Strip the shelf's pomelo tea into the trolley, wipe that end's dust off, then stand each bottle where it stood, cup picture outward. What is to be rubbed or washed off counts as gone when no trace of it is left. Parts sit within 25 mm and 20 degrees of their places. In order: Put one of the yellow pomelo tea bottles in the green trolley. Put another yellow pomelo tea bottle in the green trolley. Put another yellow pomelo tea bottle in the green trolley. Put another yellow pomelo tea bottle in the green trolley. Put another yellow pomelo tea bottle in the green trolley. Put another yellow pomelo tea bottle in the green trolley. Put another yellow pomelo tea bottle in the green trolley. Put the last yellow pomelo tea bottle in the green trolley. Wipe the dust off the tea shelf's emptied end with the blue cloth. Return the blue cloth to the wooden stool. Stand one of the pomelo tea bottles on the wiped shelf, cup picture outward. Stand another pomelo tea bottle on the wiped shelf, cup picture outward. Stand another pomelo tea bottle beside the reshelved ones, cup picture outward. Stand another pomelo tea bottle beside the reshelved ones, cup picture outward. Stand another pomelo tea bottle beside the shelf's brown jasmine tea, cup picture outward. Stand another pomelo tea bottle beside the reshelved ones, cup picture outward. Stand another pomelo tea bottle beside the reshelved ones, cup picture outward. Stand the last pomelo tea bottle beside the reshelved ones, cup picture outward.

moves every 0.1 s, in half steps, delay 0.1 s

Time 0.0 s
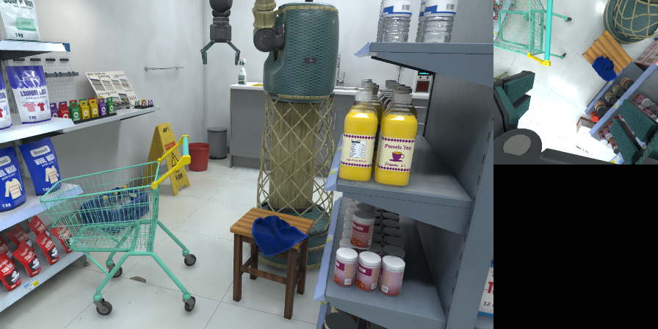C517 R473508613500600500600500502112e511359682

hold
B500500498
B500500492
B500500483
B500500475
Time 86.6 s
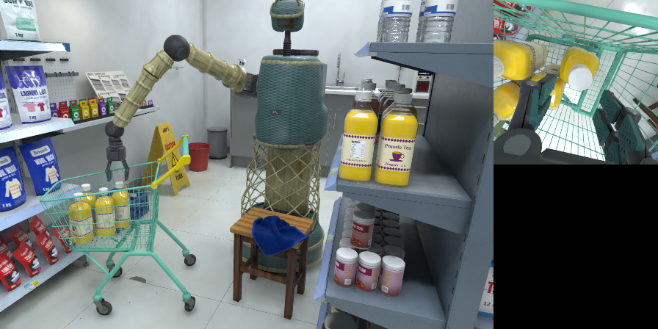C517 R346641655502600492598500518066e420492669

R565414481491504496500e543410522
R580426473489506497500e544412526
R586432471487506497500
R587434471485506498500
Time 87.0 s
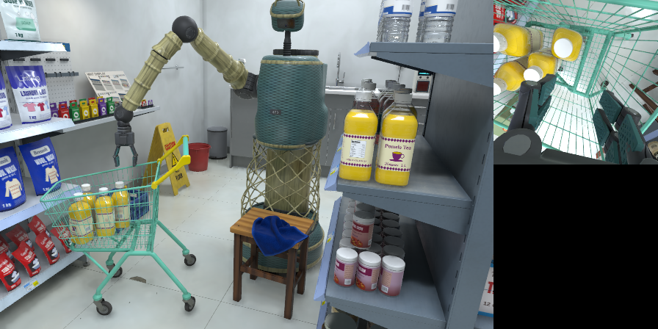C517 R363621650502599483599501514066e431467676

R589436468484506496500e541424539
R587436469486506495500e540428543
R587436469487506497500e541430545
R588438466487504497500e541434545
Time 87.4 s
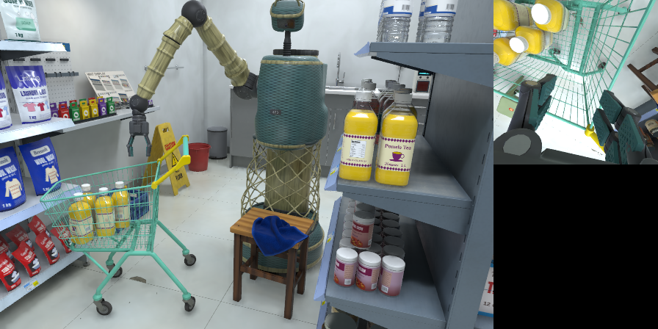C517 R379609644502596473600500510066e438454683

R588438465485504498500
R588438465485504498500
R588438465487502497500e540448550
R587438461487502497500
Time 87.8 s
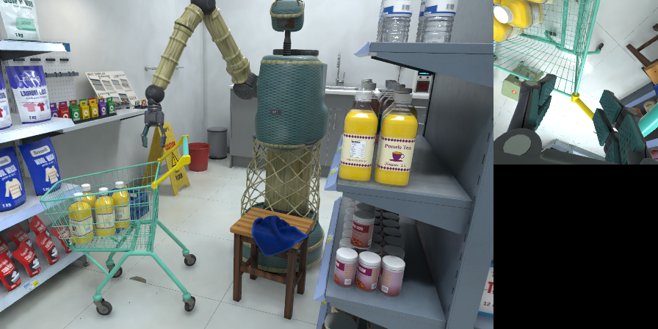C517 R399595637502593463600501507066e447440693

R584440459485502498500
R586440459485502498500e528460551
R586442459487502497500e525464549
R586442457487500497500e522468546
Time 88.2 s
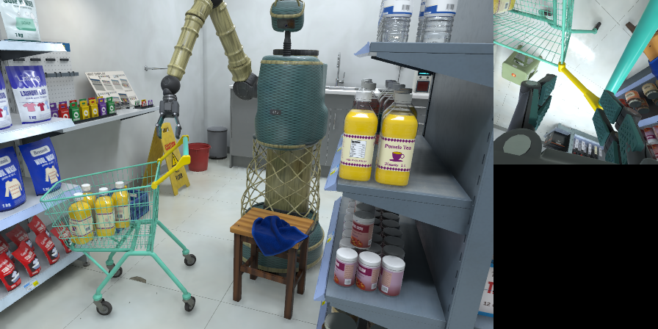C517 R420581627502588453600500504066e457428707

R585444453487498497500e517474543
R584444451487498499500
R584446449487498499500
R585446447487496499500e495488535
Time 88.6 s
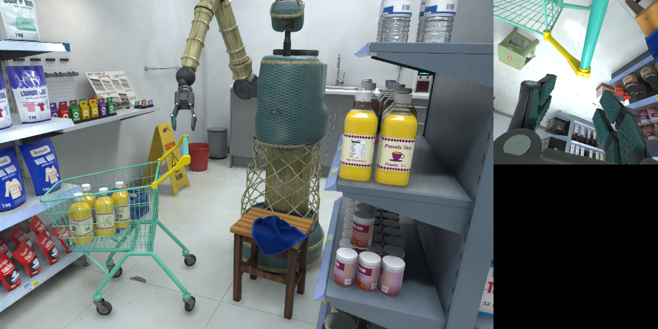C517 R436570618502584446600500505066e461424713

R583448445487496497500e480494532
R580452442487496497500
R577456440489494499500e459510517
R560466451491494498500e452514513
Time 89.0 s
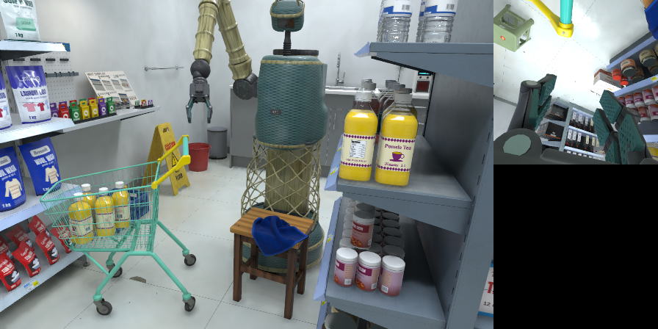C517 R454559605504579439600500507066e460422718

R536476466493494498500e478508502
R528484474495494497500e482508496
R531486475496494499500e446522506
R528484474496496499500e430528508
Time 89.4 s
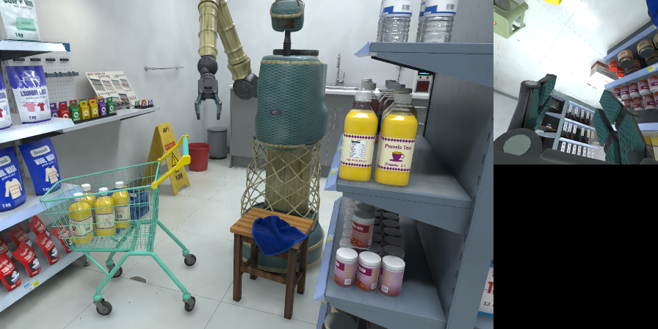C517 R464554597508576435599500512066e451425719

R536476464493494498500e450524497
R564466446489490499500e462526481
R585462436487484499500e457534472
R587462436485482498500e450542466
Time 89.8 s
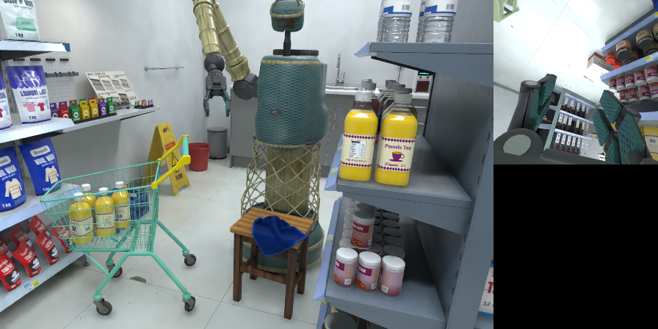C517 R475549588512572432598500518066e445429718

R581466438484482494500e442550461
R585466438484480494500e443556455
R590466439482478494500e444562451
R594468440481474492500
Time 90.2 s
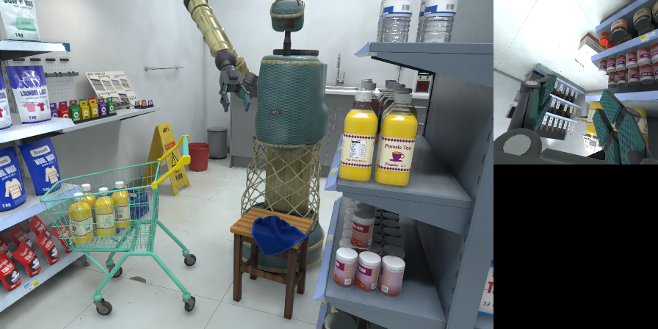C517 R493542574524564427595500531066e437438709

R594470442481474491500
R594472442481474491500
R592472443480472489500
R595472444480470489500
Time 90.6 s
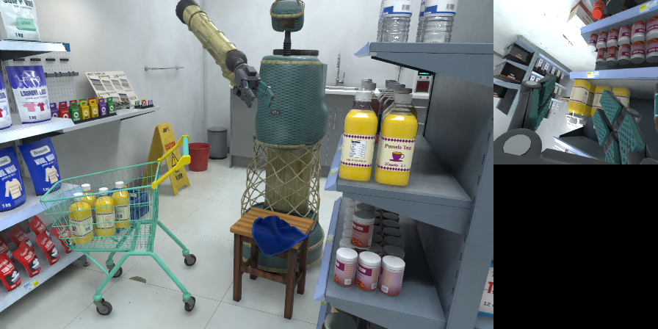C517 R517535560544551426586500551066e428454692

R595474446480468487500
R596476448481468484500
R596480448481468484500
R596480450483468484500e517578421
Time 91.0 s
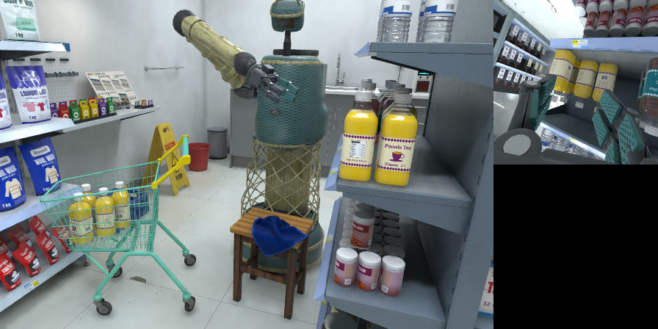C517 R537529548565536433572500569066e430468676

R595480450483468482500e527576423
R593482453485468481500e538572424
R593484453487468481500e550570423
R595484452487470481500e563566424
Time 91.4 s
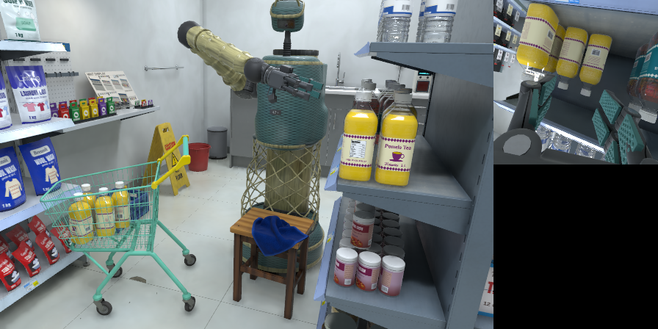C517 R558525538583520448553500585066e440481660

R600488455490476484500e575556431
R603494459495484489500e583544439
R606496462497492495500e588532448
R608500463e592524455
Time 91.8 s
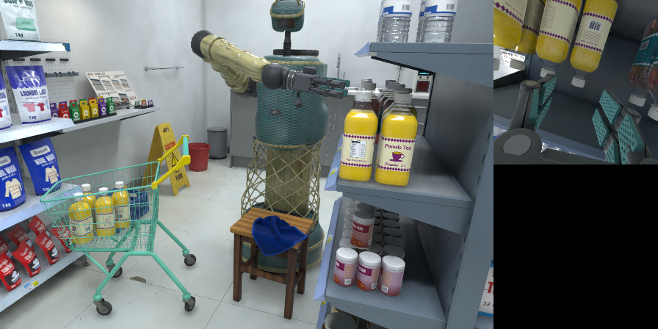C517 R577522529590511458542500591066e453488650

R601502467e588520465
R590504472e581518470
R567502478
R542502487
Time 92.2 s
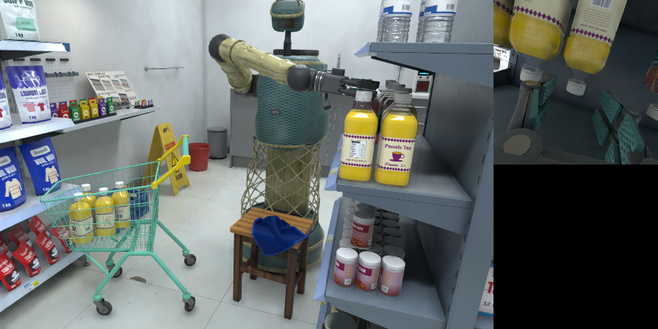C517 R599522522590511459541500591066e476492641

R521502494
hold
R502500499
hold
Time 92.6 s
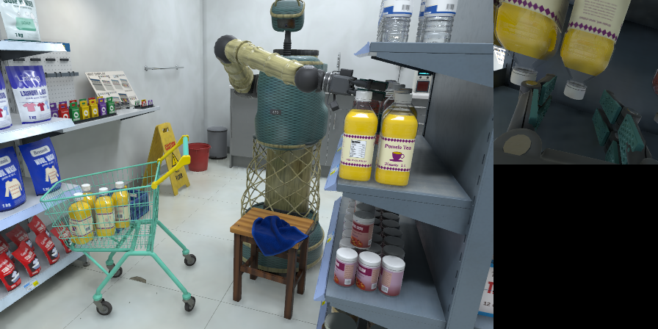C517 R601523521590511458542500591066e479493640

hold
R503500497
R511500495
R526502489
R543504483
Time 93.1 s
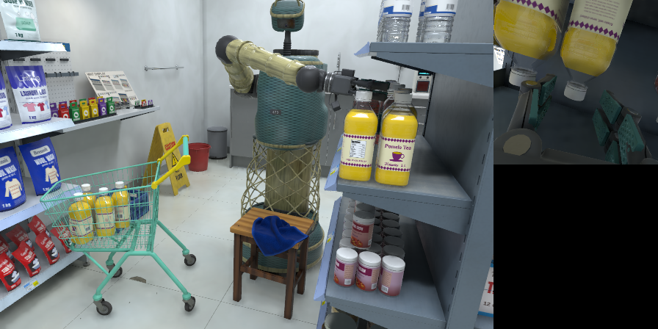C517 R603523520590511458542500591066e480493640

R551504481e554520486
R551502481
R537500482
R526498487
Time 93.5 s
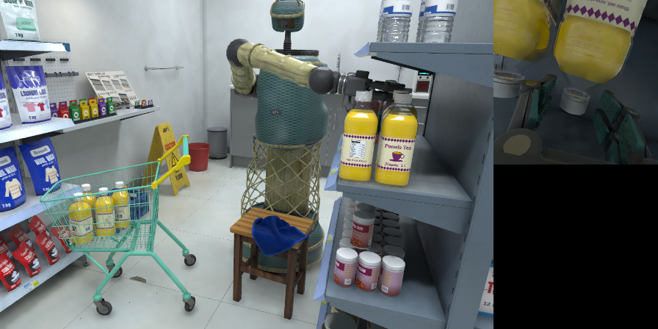C517 R614524515590511459542500591066e494496637

R517500493
R508500498
hold
R501498502
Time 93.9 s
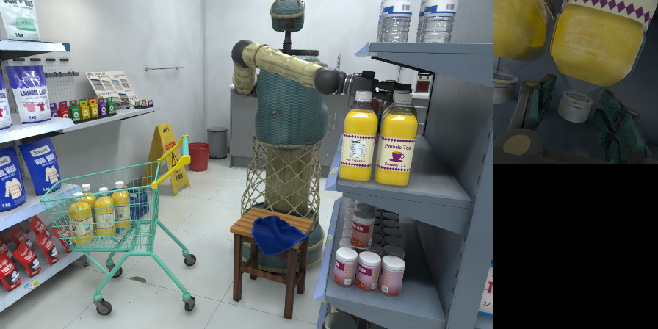C517 R616524514590511458542500591066e497497636

R501498502500500500460
R500498500500500500460
R500500500500500500460
R500500500500500500460
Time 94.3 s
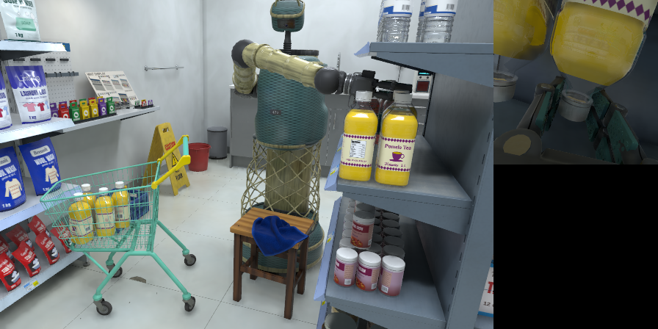C517 R616523515590510458542500591040e497497637

R499504498500500500490
R498504499500500500490
R498504501498500501490
hold
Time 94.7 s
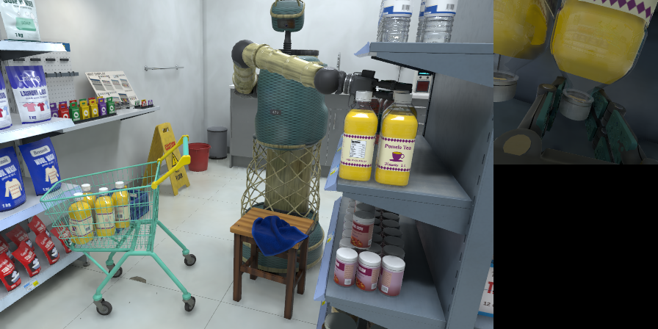C517 R616523514590510459542500591040e497497636

hold
R500500500
R498494501
R487490505
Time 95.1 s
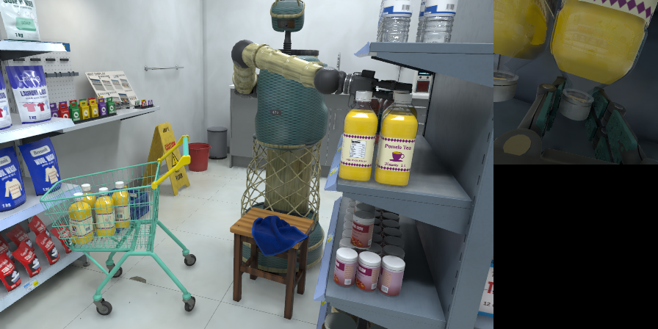C517 R616523514590510458542499591040e497497636

R470486510
R451484519e445478512
R434486525e427480513
R419488530e411482517
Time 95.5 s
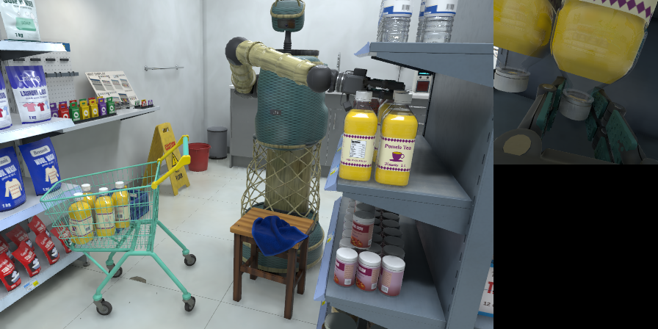C517 R609522517590511458542500591040e490494638

R407488533e403484523
R400488537e400484528
R398492537e401486532
R396492538e404486536
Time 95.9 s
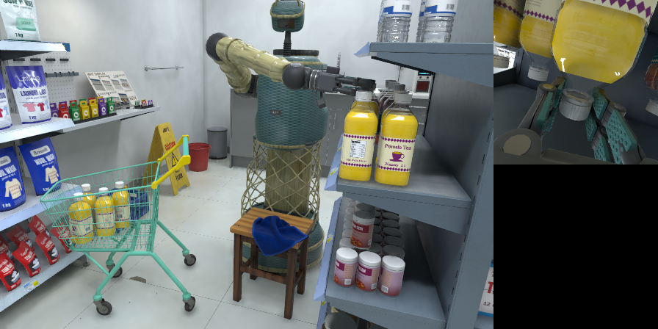C517 R588521524590511458542500591040e470490643

R396492538e409486540
R396492538e414486543
R394492536498500501500e417484547
R395496534501500504500e426480548
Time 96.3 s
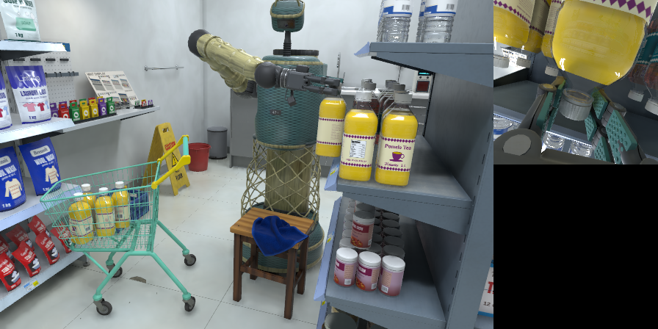C517 R563521533590511458543500590040e445486654

R395500534502498506500
R397506531503498510500
R397512527506500515500e468454550
R397514525506500517500
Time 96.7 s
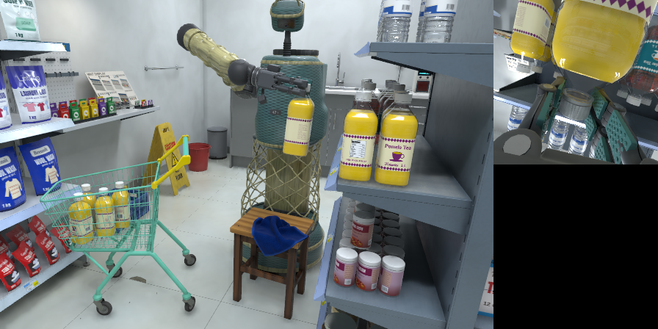C517 R542523539589518458542499591039e436481663

R397516525506500517500
R397518527507500519500
R397516527507500519500e504444540
R398518529507498519500e514444536
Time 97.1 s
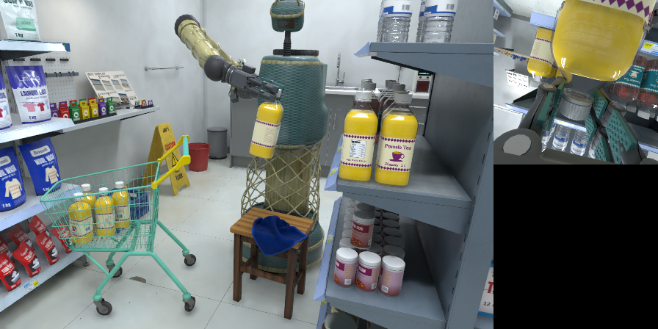C517 R520528544586531460543499590040e432470673

R398520529508498521500e527442530
R398520529508498521500
R398520531509496520500e528456520
R397520533510496522500e533460514
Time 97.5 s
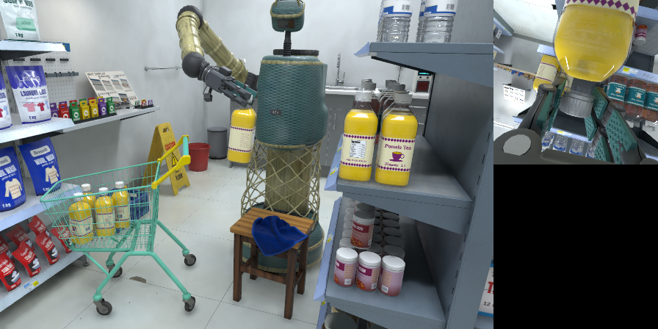C517 R497534550582545463541500591039e434460680

R399520533508496523500e538462511
R401522532506496523500e535470505
R399524535506494523500e539474498
R400526537508494523500e536480495
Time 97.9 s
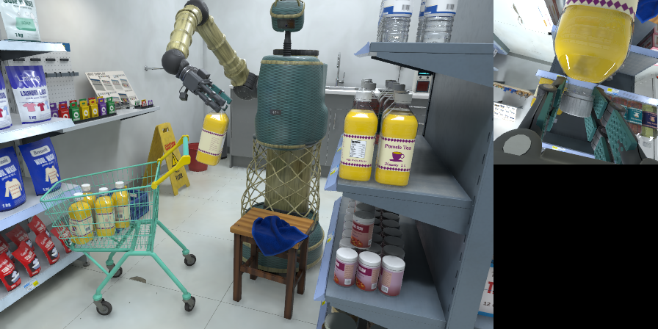C517 R475540558575559469539500592039e440453683

R402526538508492523500e540484487
R403526540508490523500e545488482
R405526541509490525500e550490477
R406526543509490525500e540496477
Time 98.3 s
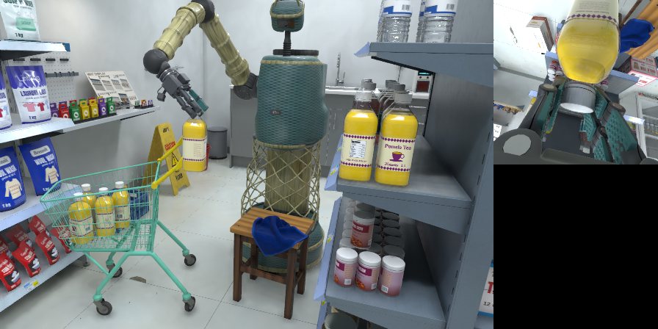C517 R454548566567571477533500594039e447450681

R404524546507490525500e537500476
R403526548506488523500e542506470
R403526548506488523500e534510472
R405524548506488523500e530512472
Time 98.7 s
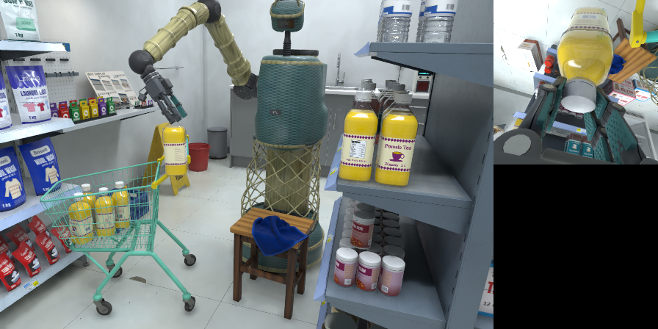C517 R430556577554583487524499597039e456451675

R405522550504488524500e523512475
R405522550504488522500e522516474
R405520550504488522500e518520473
R406520552504488524500e519522470
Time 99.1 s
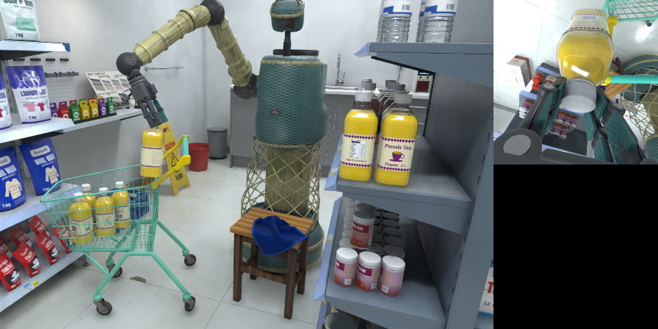C517 R409563588542591493516500599039e460455669

R406518552504488524500e516522473
R406518552504488524500e505520480
R404518552502488524500e508524475
R405518554502488524500e503522481
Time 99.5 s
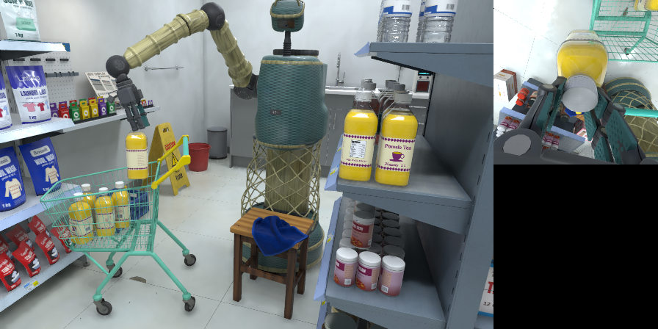C517 R389569599528596498507500600039e460460665

R406516553502488524500e503526479
R407512553502488524500e499526480
R410514551502488522500
R417514547499490521500
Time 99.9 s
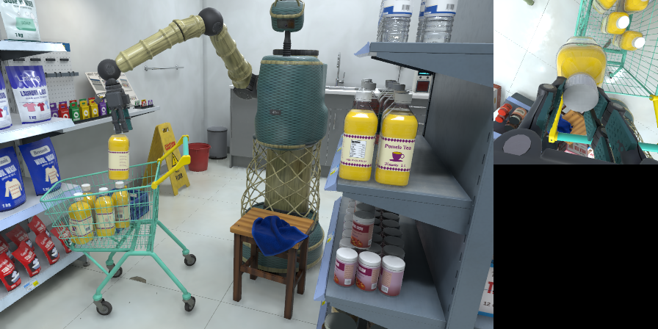C517 R369575611514599501498500600039e457465662

R426516542499492519500
R445518533500494516500e497526482
R464522520502494514500e507530473
R482520509
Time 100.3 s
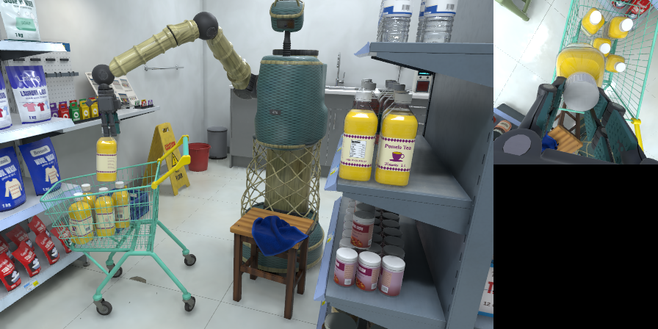C517 R357580618505600500493500600039e453468661

R491510506
R497500503499500504500
hold
hold
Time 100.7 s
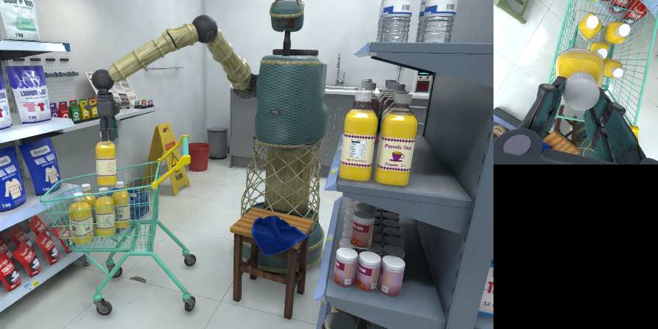C517 R354584619503600501492499600039e453472659

hold
hold
hold
R504490499
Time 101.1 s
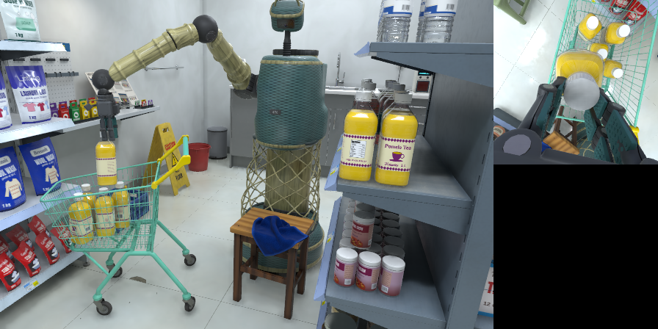C517 R354584619503600501492499600039e453472659

R504488501499500504500
hold
hold
hold
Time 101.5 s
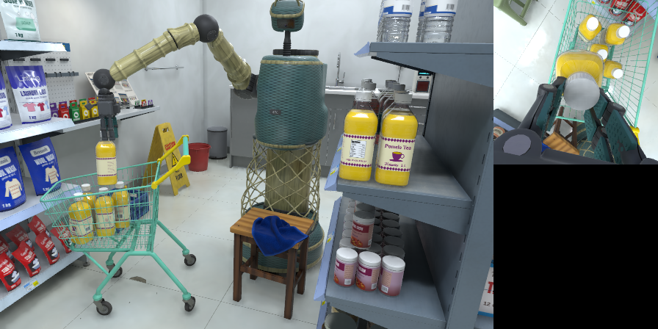C517 R355584619501600501492500600039e454471659

hold
R504500501500500500500
R506514500499500498500
R510540499501500496500
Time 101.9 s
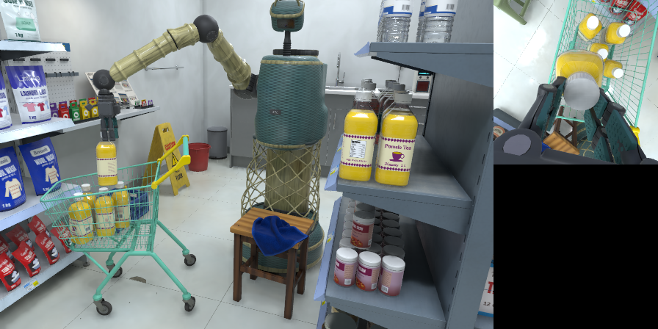C517 R355586619503600501492500600039e453473658

R510562499501500496500
R510582499501500496500e472542487
R506594500e469550485
R502598501e471556483
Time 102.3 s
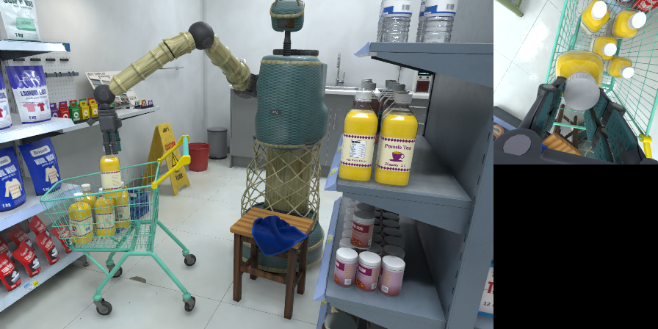C517 R357605618507600501492499600039e447482655

R500598500
R502598499
R502598501
R501598502e472568487
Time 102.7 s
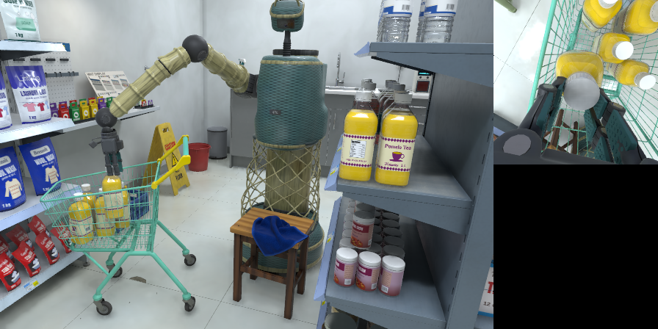C517 R357626618507600501492500600039e443493652

R501596502e470568489
R502588499
R502576499
R502554499
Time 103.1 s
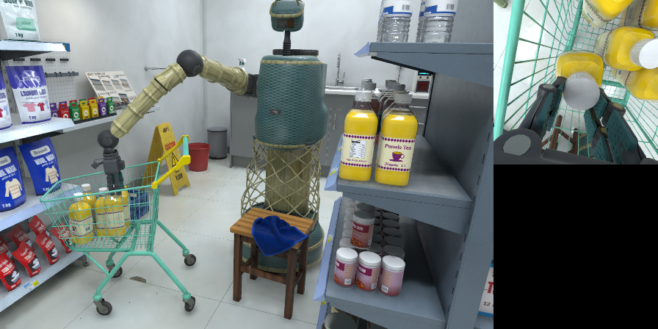C517 R357650618507600501492499600039e437511649

R502534501
R502518499
R502512501
R500502500
